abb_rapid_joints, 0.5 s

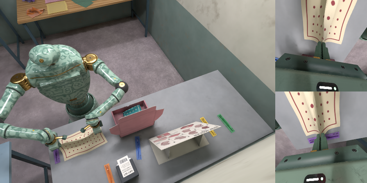R joints 103 35 -101 99 -118 95 -55, 511 -153 891, 1 0 -100, 100 0 1, 2. L joints 93 31 -87 97 118 -108 10, 512 124 892, 0 -1 -100, -100 1 0, 2. Torso joints 266. Base. Camera 998 218 2039, -50 22 -84, 39 92 1
T_ROB_R: MoveAbsJ [103.1,34.7,-101.4,98.9,-118.4,95.1,-54.8], vmax, fine, tool0;
T_ROB_R: g_MoveTo 2.2;
T_ROB_L: MoveAbsJ [92.7,30.8,-87.3,96.8,117.7,-108.2,10.0], vmax, fine, tool0;
T_ROB_L: g_MoveTo 2.0;
Set_torso [266.1];
Set_base [0.0,0.0,0.0];

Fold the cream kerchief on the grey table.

T_ROB_R: MoveAbsJ [109.2,33.7,-100.6,97.0,-114.7,100.3,-61.3], vmax, fine, tool0;
T_ROB_R: g_MoveTo 0.0;
T_ROB_L: MoveAbsJ [99.9,31.6,-88.0,98.4,126.3,-112.0,15.4], vmax, fine, tool0;
T_ROB_L: g_MoveTo 0.0;
